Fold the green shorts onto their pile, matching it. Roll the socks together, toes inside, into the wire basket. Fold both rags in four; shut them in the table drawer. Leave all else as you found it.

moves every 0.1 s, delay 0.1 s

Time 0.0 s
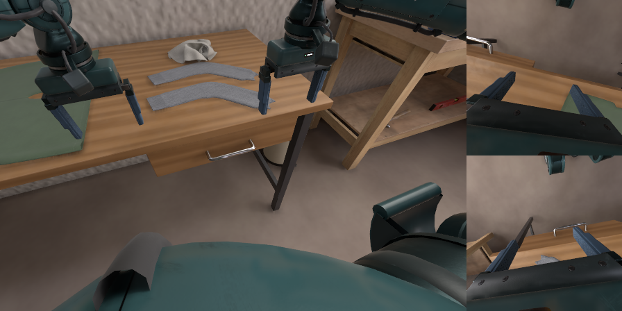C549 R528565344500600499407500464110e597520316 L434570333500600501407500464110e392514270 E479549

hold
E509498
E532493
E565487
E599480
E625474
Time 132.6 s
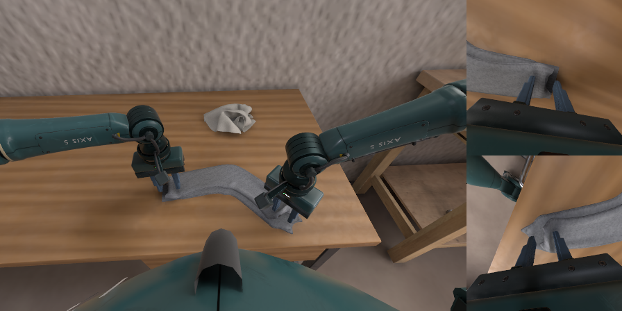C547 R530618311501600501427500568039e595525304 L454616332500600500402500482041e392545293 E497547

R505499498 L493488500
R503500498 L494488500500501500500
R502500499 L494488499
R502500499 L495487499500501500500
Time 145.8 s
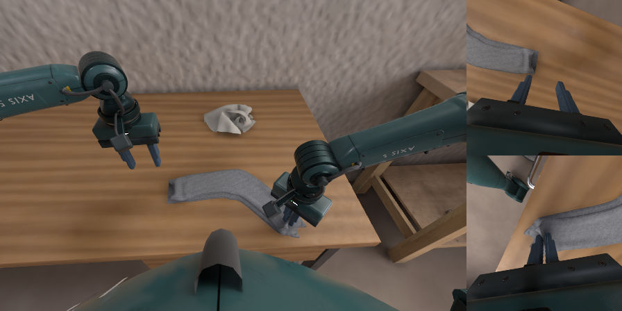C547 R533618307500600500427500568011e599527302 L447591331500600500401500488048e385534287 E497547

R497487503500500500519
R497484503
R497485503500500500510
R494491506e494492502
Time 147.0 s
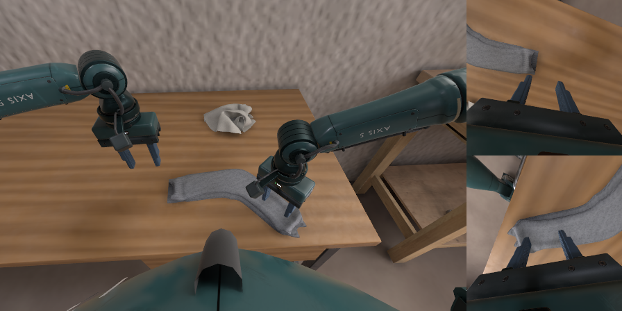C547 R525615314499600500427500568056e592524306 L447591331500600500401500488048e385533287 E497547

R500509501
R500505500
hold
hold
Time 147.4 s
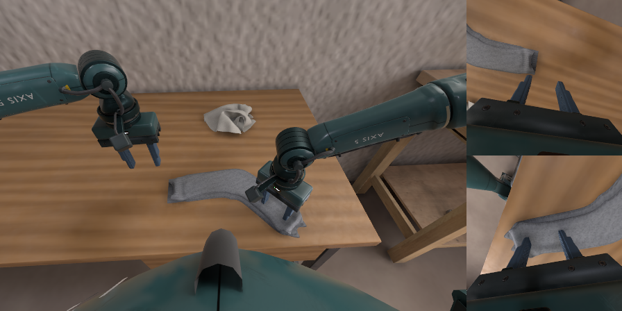C547 R525618314499600500427500568056e592527307 L447591331500600500401500488048e385533287 E497547

hold
R500501500
R500502500
R500503500
R500504500
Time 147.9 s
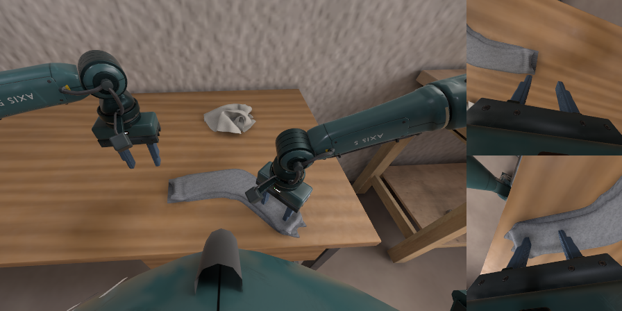C547 R525619314499600500427500568056e592527307 L447591331500600500401500488048e385534287 E497547

R500503500500500500489
hold
R500501500
R500502500
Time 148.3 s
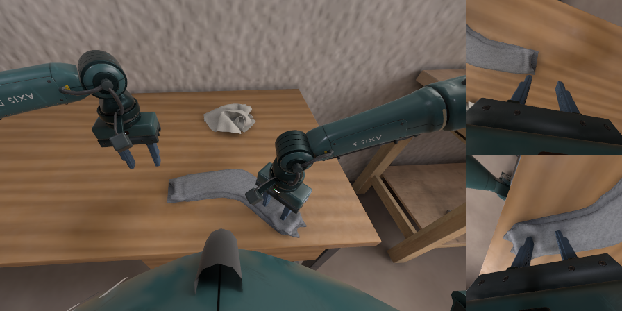C547 R525620314499600500427500568045e591528307 L447591331500600500401500488048e385534287 E497547

R500504500
R500504500
R500504500
R500504500
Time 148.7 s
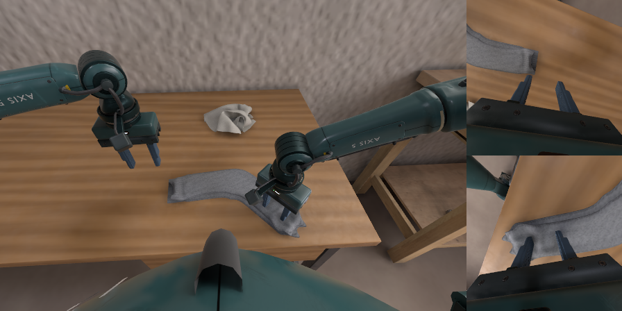C547 R525621314499600500427500568045e591528307 L447591331500600500401500488048e385534287 E497547

hold
hold
hold
hold
R500503500
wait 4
R500504500
hold
hold
R500503500
hold
hold
hold
R500504500
hold
hold
R500503500
hold
hold
R500504500
hold
hold
R500503500
hold
hold
R500504500
hold
hold
R500503500
hold
hold
R500504500
hold
hold
R500503500
hold
hold
R500504500
hold
R500503500500500500490
R500503500500500500490
R500504500500500500490
R500504500500500500497
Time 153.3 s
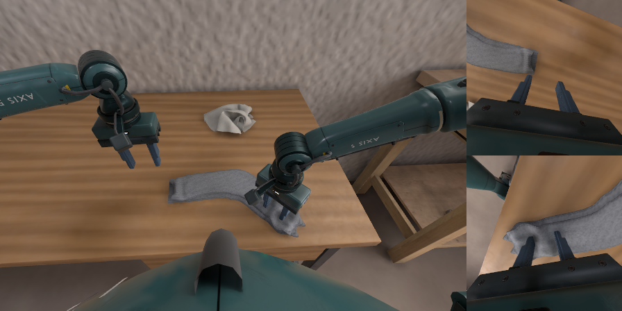C547 R525621314500600500427500568036e591528307 L447591331500600500401500488048e385534287 E497547

hold
hold
R500503500500500501490
hold
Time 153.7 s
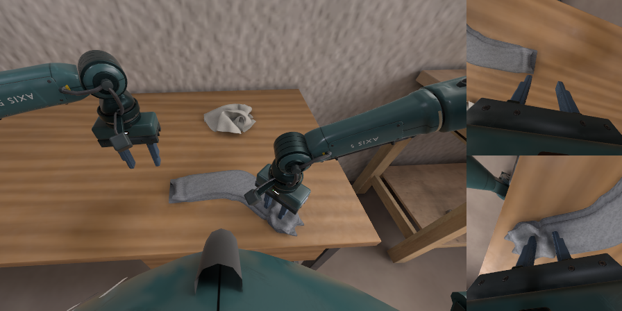C547 R525621314500600500427500568033e591528307 L447591331500600500401500488048e385534287 E497547

R501504500500500500497
hold
R501503500499500500490
hold
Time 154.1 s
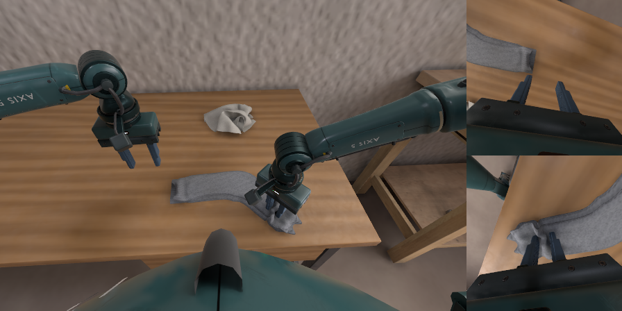C547 R525621314499600500427500568022e591528307 L447591331500600500401500488048e385534287 E497547

R501504500500500500497
hold
R501504500500500500495
R501504500500500500495
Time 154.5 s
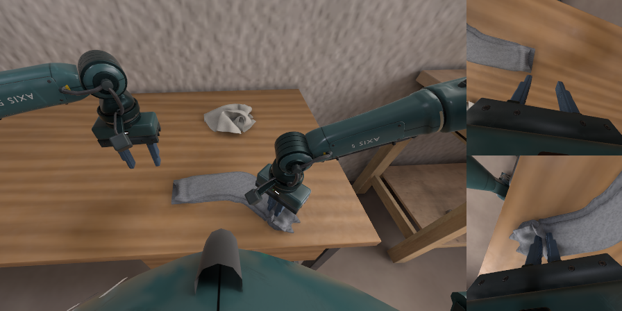C547 R525621314499600500426500568011e591528307 L447591331500600500401500488048e385534287 E497547

hold
hold
R501503500
R501503500500501499490
hold
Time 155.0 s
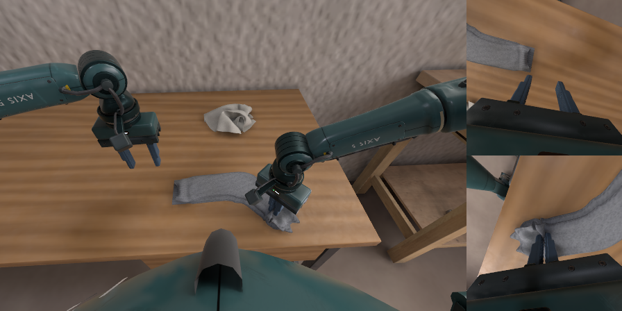C547 R525621314499600500426499568005e591528307 L447591331500600500401500488048e385534287 E497547

R500504500500500500500
hold
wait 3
R500499501
R500495501
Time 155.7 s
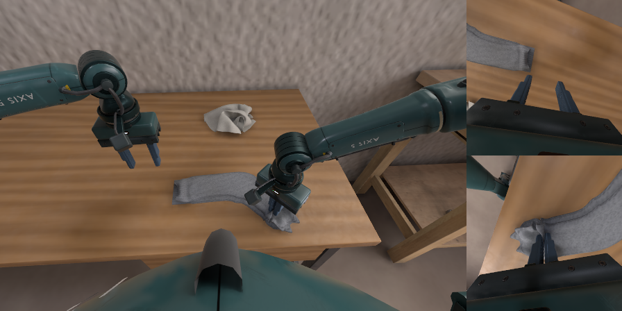C547 R525621314500600500427500568005e591528307 L447591331500600500401500488048e385534287 E497547

R499488502
R498482502
R497480503
R497481503499500499500
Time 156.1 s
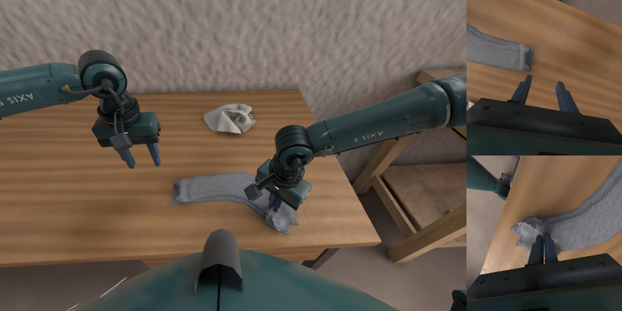C547 R525616315499600500427500568005e592526306 L447591331500600500401500488048e385533287 E497547

R498484502
R499488502
hold
R500498500
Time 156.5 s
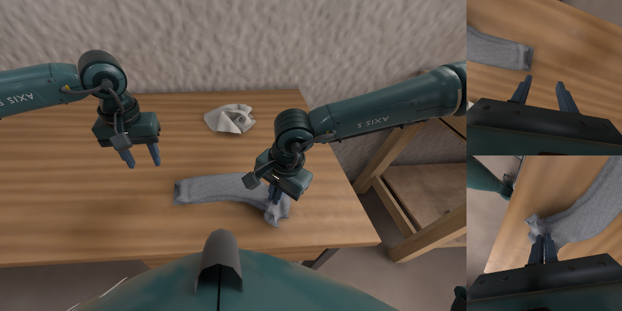C547 R524609316500600499427501568005e592523306 L447591331500600500401500488048e385533287 E497547

R500500500
hold
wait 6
R497493501
R493484503501501500500
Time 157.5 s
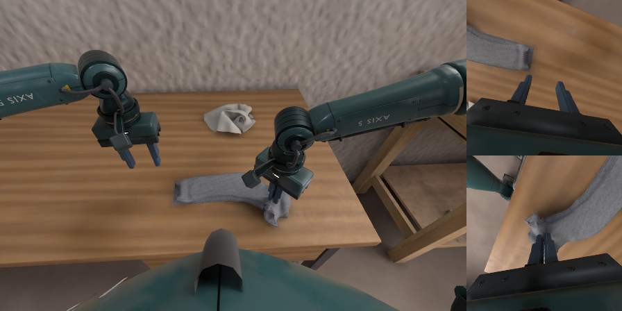C547 R524609316500600499427501568005e592523306 L447591331500600500401500488048e385533287 E497547

R489474506501502500500
R487469508500503500500e492483500
R487466510500503500500e492480499
R487465511500503500500
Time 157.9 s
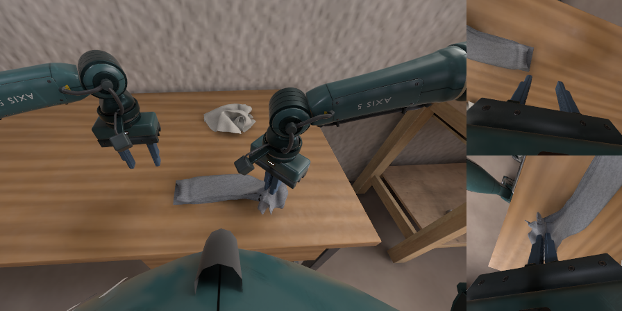C547 R520599319500600500429500570005e589518306 L447591331500600500401500488048e385534287 E497547

R488465512501503501500
R489465513500503501500
R490466515500504500500
R491466517500505500500
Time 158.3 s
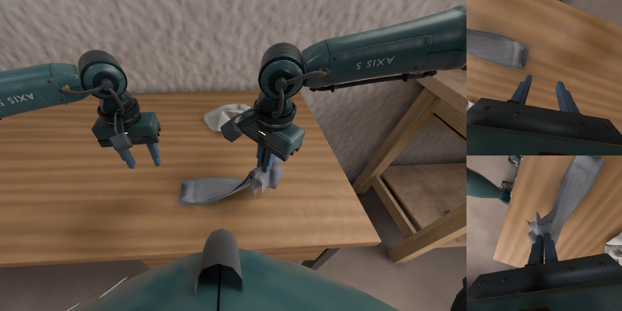C547 R515585324500600500432500573005e586511305 L447591331500600500401500488048e385534287 E497547

R492467518500505500500
R493468519500505500500
R493468521501505500500
R493469523501505500500e486487499
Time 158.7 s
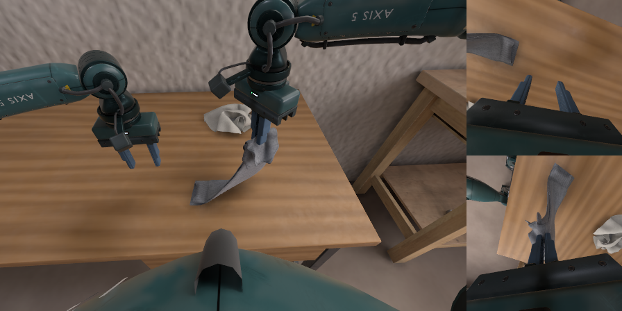C547 R511571331500600500437500578005e582506305 L447591331500600500401500488048e385534287 E497547

R494469523500505500500
R496469523500505501500
R498469523499505503500
R501469523497506505500
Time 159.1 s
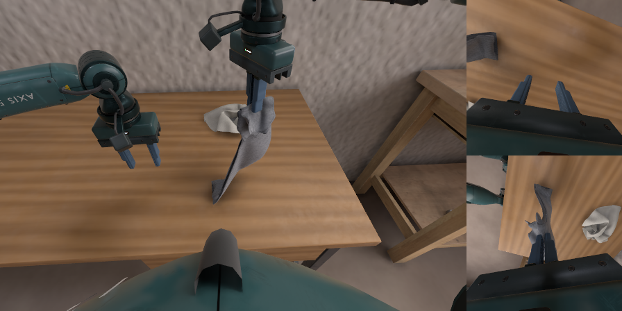C547 R509558341499600500443500582004e576502305 L447591331500600500401500488048e385534287 E497547

R504470522496506507500
R506472521496506507500
R507477518497505506500
R505484513498503504500
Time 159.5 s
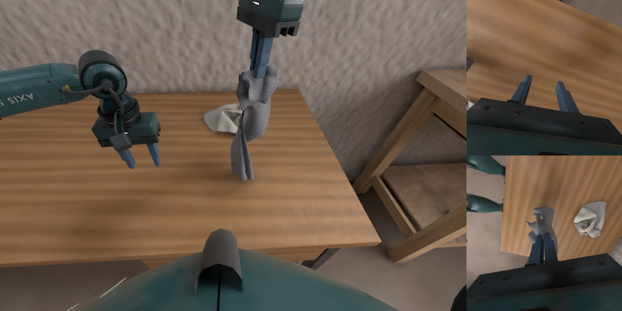C547 R510545350490599495450499587004e573501306 L447591331500600500401500488048e385533287 E497547

R503492507499502502500
hold
hold
hold
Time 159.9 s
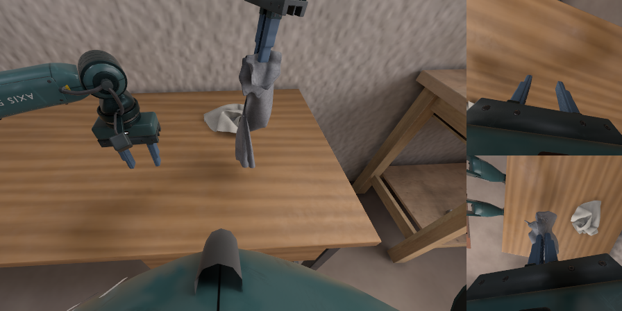C547 R512541354486599493453499588004e572501306 L447591331500600500401500488048e385533287 E497547

hold
hold
hold
hold
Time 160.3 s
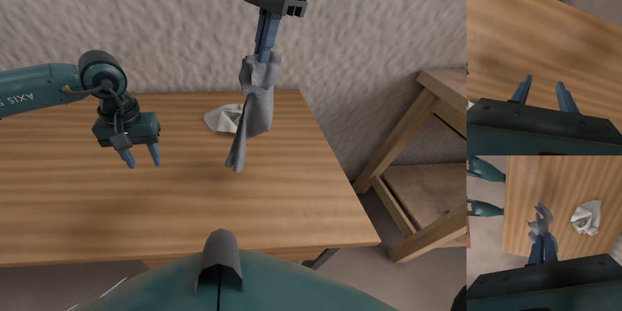C547 R512541354487599494453499588004e572501306 L447591331500600500401500488048e385534287 E497547

hold
hold
hold
hold
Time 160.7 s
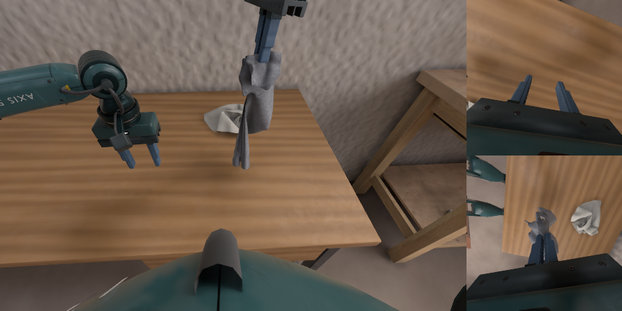C547 R512541354487599494453499588004e572501306 L447591331500600500401500488048e385534287 E497547

hold
hold
hold
hold
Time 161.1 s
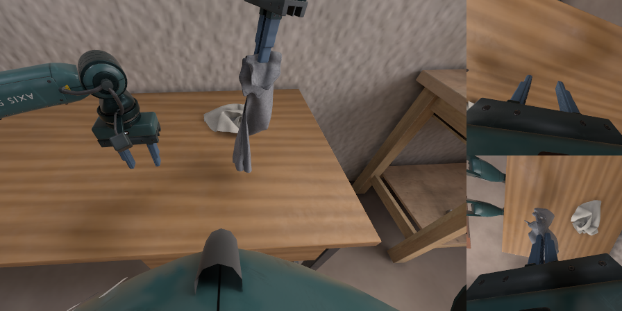C547 R512541354487599494453499588004e572501306 L447591331500600500401500488048e385534287 E497547

hold
hold
hold
hold
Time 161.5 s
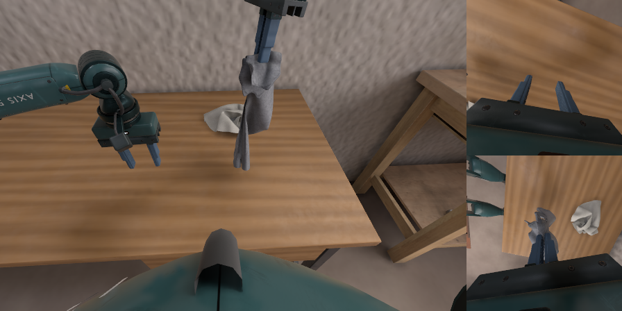C547 R512541354487599494453499588004e572501306 L447591331500600500401500488048e385534287 E497547

hold
hold
hold
hold
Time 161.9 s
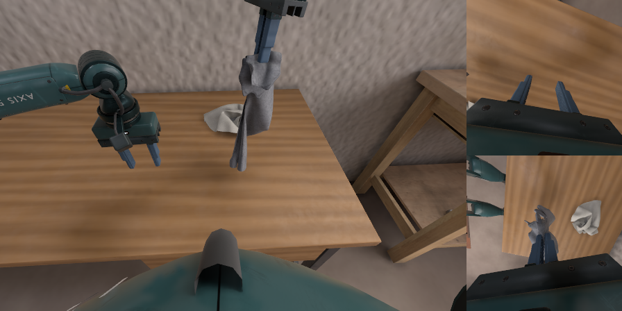C547 R512541354487599494453499588004e572501306 L447591331500600500401500488048e385534287 E497547

hold
E501494
E505474
E509450
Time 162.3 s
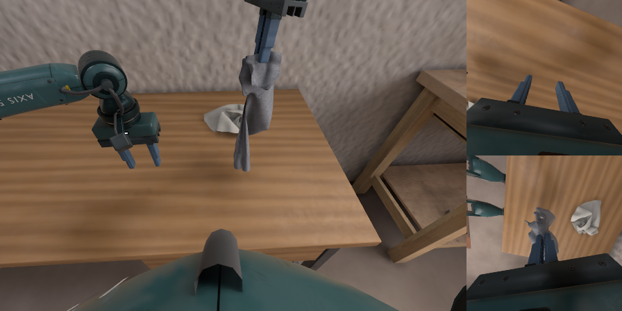C546 R512541354487599494453499588004e572501306 L447591331500600500401500488048e385534287 E497547

E512437
E510446
hold
hold
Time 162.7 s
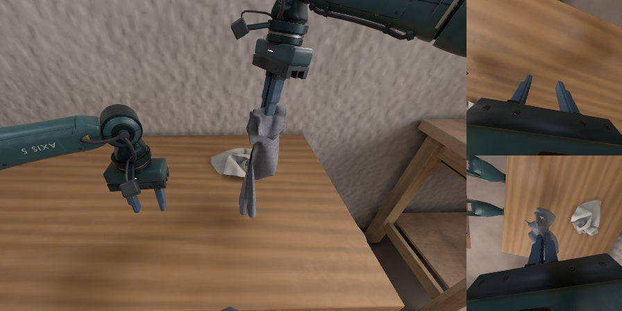C534 R517545351486599494457499590004e575506300 L451595330500600500400500492048e387538289 E499534

hold
hold
hold
hold
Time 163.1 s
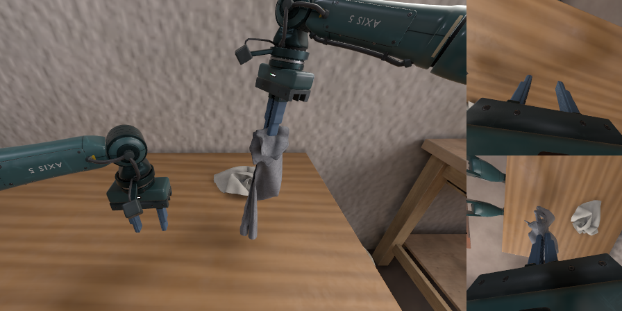C531 R518546350486599494458499591004e576507299 L452597330500600500400500493048e388539289 E500531

hold
hold
hold
hold
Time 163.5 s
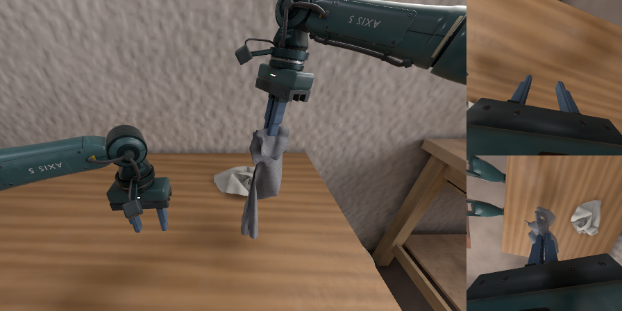C531 R518546350486599494458499591004e576507299 L452597330500600500400500493048e388539289 E500531

hold
L501500499500499500500
L503500497499498499500
L506500495498496497500
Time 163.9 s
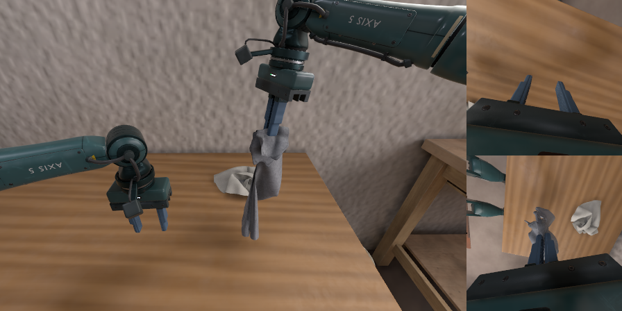C531 R518546350486599494458499591004e576507299 L452597330500600500400500493048e388539289 E500531

L508500494497493496500e499498499
L510499492496490495500e499497499
L513498490494488494500e500499500
L515498488493487493500e500501500
